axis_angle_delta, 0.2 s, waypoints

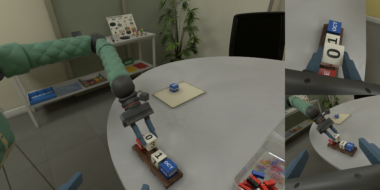R 579 -274 267, 35 90 -28, 93 -36 1, 110. L 680 -12 96, 32 -63 -71, -89 -45 0, 39. Base. Camera 631 -442 535, 8 86 -51, 99 -13 -7

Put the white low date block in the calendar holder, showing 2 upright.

right position: 0.0 0.0 0.0; rotation: -0.99 -0.14 -0.03 0.1
left position: 0.1 -0.1 -0.8; gripper: 2.9
base: 0.0 0.0 0.0
